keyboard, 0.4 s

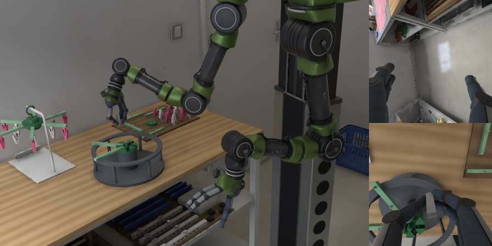R -327 790 1809, 4 100 7, 62 -8 78, 5, tips 0 -12 145, 12 10 146, -12 11 146. L 28 831 1161, -63 71 -32, 64 71 31, 126, tips 0 75 145, 12 -74 147, -12 -74 147. Base. Camera 955, -2 41 91, 100 5 0

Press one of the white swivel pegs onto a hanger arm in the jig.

R> a25 f11 s67 i1 q16 l1 x5
